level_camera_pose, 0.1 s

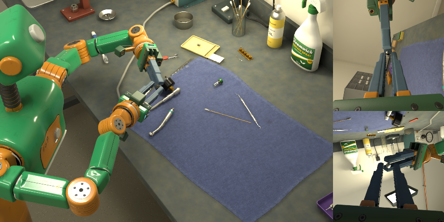R -73 1059 1161, 45 22 86, -83 -26 50, 20. L -63 1065 1188, 29 3 -96, -33 94 -7, 10. Camera 1215, -3 70 71, 100 4 0
R482765540545522586417474550020 L484766547529503404467594493010

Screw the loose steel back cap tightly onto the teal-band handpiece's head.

R482765541546522586418474551020 L484766547529503404467594493008
